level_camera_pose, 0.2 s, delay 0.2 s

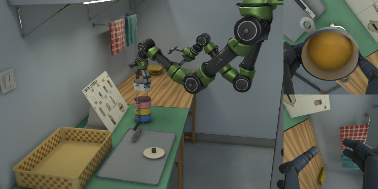R 177 426 1896, -88 23 42, -21 -97 10, 49, tips 0 -34 145, 12 33 146, -12 33 146. L -17 526 1694, 0 100 -1, -47 1 89, 96, tips 0 56 146, 12 -57 147, -12 -57 147. Base. Camera 787, -1 33 94, 100 4 0
R544607724412523542479403510049t500500500i500500500m500500500 L496632673500600499453501589096t500500500i500500500m500500500 B500500500

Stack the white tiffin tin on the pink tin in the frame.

R544607724412523541479403510050i500501500m500501500 L496631684500600499457501590081t500475499i500521500m500521500
